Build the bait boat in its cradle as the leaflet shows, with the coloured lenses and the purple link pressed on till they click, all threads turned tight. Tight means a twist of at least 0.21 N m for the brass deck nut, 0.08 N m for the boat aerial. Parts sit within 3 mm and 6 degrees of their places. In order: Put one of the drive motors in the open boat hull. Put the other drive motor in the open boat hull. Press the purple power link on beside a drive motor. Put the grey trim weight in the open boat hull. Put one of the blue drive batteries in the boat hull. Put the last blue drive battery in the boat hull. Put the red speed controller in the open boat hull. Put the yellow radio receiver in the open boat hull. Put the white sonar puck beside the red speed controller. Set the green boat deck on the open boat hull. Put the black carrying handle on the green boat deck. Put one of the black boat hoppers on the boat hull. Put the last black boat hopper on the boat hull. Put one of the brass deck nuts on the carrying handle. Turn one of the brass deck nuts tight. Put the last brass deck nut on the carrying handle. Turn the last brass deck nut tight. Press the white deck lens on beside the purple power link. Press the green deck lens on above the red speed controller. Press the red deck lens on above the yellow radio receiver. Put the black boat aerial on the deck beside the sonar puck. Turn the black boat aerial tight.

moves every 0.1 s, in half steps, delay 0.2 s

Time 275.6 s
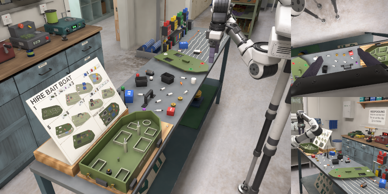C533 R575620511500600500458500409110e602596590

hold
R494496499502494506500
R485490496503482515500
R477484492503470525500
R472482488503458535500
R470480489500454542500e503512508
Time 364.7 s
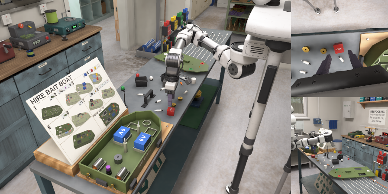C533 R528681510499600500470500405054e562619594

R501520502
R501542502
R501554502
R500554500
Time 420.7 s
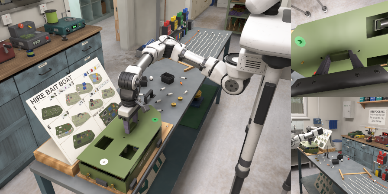C533 R480673450500600501455501411056e520614530

R500498500
R500490500
R500488500
hold
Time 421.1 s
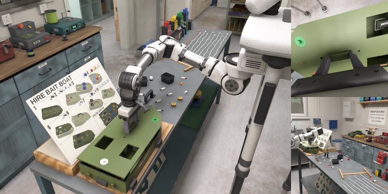C533 R480673450500600500454500411056e520614530

hold
hold
R498500501
R497504502
R496508501
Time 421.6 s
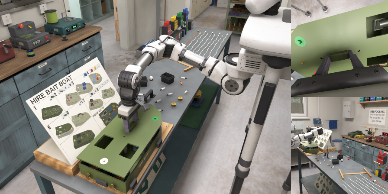C533 R480672450500600501455501411056e520613530

R499508498
R502506499
R501506502
hold
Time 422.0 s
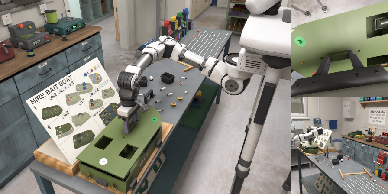C533 R479673451500600500454500411056e520614530

hold
R500498500
R500490500
R500490500
hold
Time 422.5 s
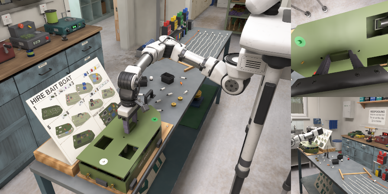C533 R479673451500600501454501411056e520614530

hold
R500496500
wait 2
R502500499
R502504499498498501500
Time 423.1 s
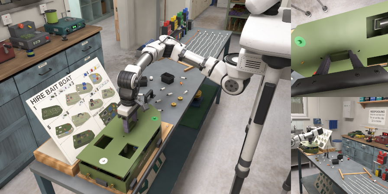C533 R479672451500600501455501411056e520613530

R502508499
R500508500
R500506500
hold
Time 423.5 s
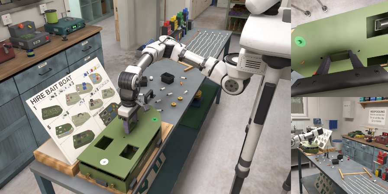C533 R479673450500600500455500411056e520614530

R500506500
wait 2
R500498500
R500490500
R500488500
hold
